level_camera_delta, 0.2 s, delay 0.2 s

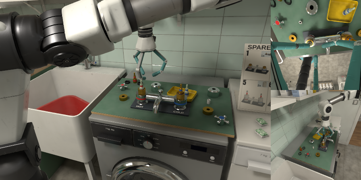R 29 389 795, 0 100 0, 55 0 -84, 44, tips 0 -28 167, 24 14 168, -24 14 168. Base. Camera 1383, -3 48 88, 100 6 0

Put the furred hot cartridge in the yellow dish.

R471536511500499501499t500500500i500500500m500500500 B500500500
